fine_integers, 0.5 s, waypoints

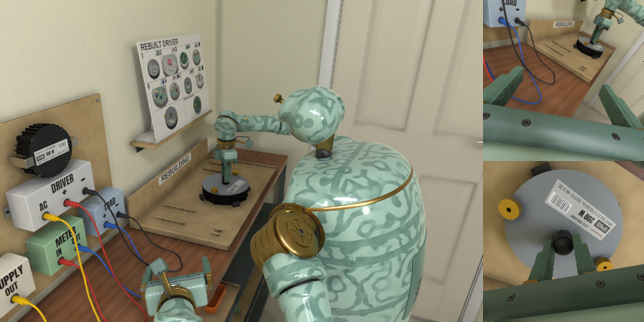R 551 -234 88, 1 0 -100, -78 63 -1, 27. L 328 301 148, 63 -75 -18, -75 -65 10, 110. Base. Camera -96 767 677, 46 -79 -40, -86 -51 3
55105,-23398,8814,-13556,28268,-101,2708,32771,30099,14752,18953,-7658,14980,11000,0,0,0

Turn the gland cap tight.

55154,-23395,8862,-13184,28419,-78,3706,32868,30083,14730,18962,-7657,14970,11000,0,6,0
